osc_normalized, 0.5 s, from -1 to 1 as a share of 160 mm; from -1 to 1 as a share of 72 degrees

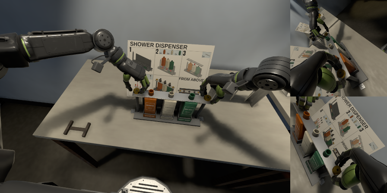R 457 -206 174, -1 -1 -100, 87 50 -1, 32, tips 15 23 124, 24 70 125, 6 71 126, -10 40 66, -21 39 60. L 463 92 175, 0 -1 -100, 5 100 -1, 33, tips 15 -23 125, 23 -71 125, 7 -71 125, -10 -40 66, -21 -39 59. Base. Head 7 50. Camera 99 9 572, 64 8 -77, 12 -99 0

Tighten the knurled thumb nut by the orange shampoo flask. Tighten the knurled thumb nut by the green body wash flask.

[0.006, -0.007, 0.006, 0.005, 0.004, 0.099, 0.36, 0.000, 0.000, 0.000, 0.000, -0.006, 0.000, 0.000, -0.011, -0.006, 0.000, 0.000, 0.000, 0.000, 0.000, 0.000, 0.000, 0.000, 0.000, 0.000, 0.000, 0.000, 0.32, 0.000, 0.000, 0.000, 0.000, 0.000, 0.000, 0.000, 0.000, 0.000, 0.000, 0.000, 0.000, 0.000, 0.000, 0.000, 0.000, 0.000, 0.000, 0.000, 0.000]
